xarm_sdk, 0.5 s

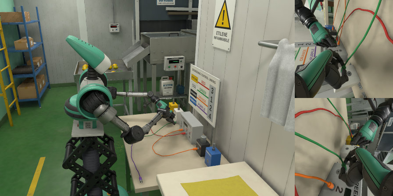R 601 86 72, 70 -1 -71, 0 100 -1, 4, tips 18 33 106, 18 59 108, 6 45 62, -10 43 55, -22 42 50. L 603 234 71, 70 0 -71, 1 100 1, 4, tips 17 -34 106, 19 -59 109, 7 -46 62, -11 -43 55, -22 -42 50. Base. Camera 52 -1428 879, 21 91 -35, 98 -22 -1
right.set_servo_cartesian([601.4, 85.8, 71.8, -179.4, 44.6, -179.7])
right.set_gripper_position(32)
right.move_thumb(18.3, 33.4, 106.4)
right.move_index(18.2, 58.7, 108.0)
right.move_middle(6.4, 45.4, 62.2)
right.move_ring(-10.3, 43.0, 55.0)
right.move_little(-22.3, 42.3, 49.9)
left.set_servo_cartesian([602.6, 233.7, 70.7, 179.5, 44.7, 178.9])
left.set_gripper_position(31)
left.move_thumb(16.6, -33.8, 106.2)
left.move_index(18.5, -58.8, 108.7)
left.move_middle(6.6, -45.7, 62.0)
left.move_ring(-10.6, -43.4, 54.8)
left.move_little(-22.3, -42.3, 49.8)
base.move(0.0, 0.0, 0.0)

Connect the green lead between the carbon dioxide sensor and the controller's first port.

right.set_servo_cartesian([616.3, 85.5, 35.8, -179.7, 43.7, -178.1])
right.set_gripper_position(0)
right.move_thumb(18.7, 43.8, 100.5)
right.move_index(20.5, 47.9, 101.3)
right.move_middle(6.4, 45.4, 62.4)
right.move_ring(-10.4, 43.3, 54.9)
right.move_little(-21.9, 42.4, 49.8)
left.set_servo_cartesian([616.7, 232.7, 35.9, 179.6, 43.2, 177.5])
left.set_gripper_position(0)
left.move_thumb(17.5, -44.4, 100.1)
left.move_index(20.3, -47.2, 102.1)
left.move_middle(6.6, -45.7, 61.3)
left.move_ring(-10.9, -43.5, 54.5)
left.move_little(-21.8, -42.4, 49.8)
base.move(0.1, 0.0, 0.0)
